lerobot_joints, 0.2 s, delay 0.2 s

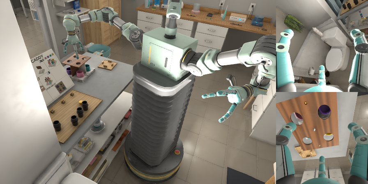R joints 55 107 -63 88 -112 101 -117, 238 -687 179, -1 0 -100, -36 -93 1, 137, tips 0 -76 147, 66 39 147, -66 38 148. L joints 152 44 82 138 3 134 5, 198 395 321, 85 -48 -21, -53 -80 -29, 142, tips 0 82 147, 71 -41 147, -71 -41 147. Torso joints 390. Base. Camera 939 545 897, -60 -50 -63, -66 75 5
{"right_j1.pos": 54.7, "right_j2.pos": 106.8, "right_j3.pos": -62.6, "right_j4.pos": 87.6, "right_j5.pos": -111.8, "right_j6.pos": 101.2, "right_j7.pos": -117.2, "right_grip.pos": 96, "right_thumb_x.pos": 0.0, "right_thumb_y.pos": -76.2, "right_thumb_z.pos": 147.4, "right_index_x.pos": 65.9, "right_index_y.pos": 38.6, "right_index_z.pos": 147.4, "right_middle_x.pos": -66.0, "right_middle_y.pos": 38.2, "right_middle_z.pos": 147.7, "left_j1.pos": 152.1, "left_j2.pos": 43.6, "left_j3.pos": 82.1, "left_j4.pos": 138.0, "left_j5.pos": 3.4, "left_j6.pos": 134.5, "left_j7.pos": 4.7, "left_grip.pos": 100, "left_thumb_x.pos": 0.0, "left_thumb_y.pos": 82.0, "left_thumb_z.pos": 146.6, "left_index_x.pos": 71.1, "left_index_y.pos": -41.1, "left_index_z.pos": 146.5, "left_middle_x.pos": -71.1, "left_middle_y.pos": -41.0, "left_middle_z.pos": 146.5, "t1.pos": 389.9, "forward.pos": 0.0, "left.pos": 0.0, "turn_left.pos": 0.0}

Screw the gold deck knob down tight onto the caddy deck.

{"right_j1.pos": 57.1, "right_j2.pos": 105.2, "right_j3.pos": -60.5, "right_j4.pos": 104.3, "right_j5.pos": -115.5, "right_j6.pos": 103.7, "right_j7.pos": -108.2, "right_grip.pos": 75, "right_thumb_x.pos": 0.0, "right_thumb_y.pos": -63.9, "right_thumb_z.pos": 146.3, "right_index_x.pos": 50.1, "right_index_y.pos": 28.7, "right_index_z.pos": 146.3, "right_middle_x.pos": -51.6, "right_middle_y.pos": 29.8, "right_middle_z.pos": 146.3, "left_j1.pos": 152.0, "left_j2.pos": 43.6, "left_j3.pos": 82.2, "left_j4.pos": 138.0, "left_j5.pos": 3.5, "left_j6.pos": 134.4, "left_j7.pos": 4.6, "left_grip.pos": 100, "left_thumb_x.pos": 0.0, "left_thumb_y.pos": 82.0, "left_thumb_z.pos": 146.6, "left_index_x.pos": 71.1, "left_index_y.pos": -41.1, "left_index_z.pos": 146.5, "left_middle_x.pos": -71.1, "left_middle_y.pos": -41.1, "left_middle_z.pos": 146.5, "t1.pos": 390.4, "forward.pos": 0.0, "left.pos": 0.0, "turn_left.pos": 0.0}
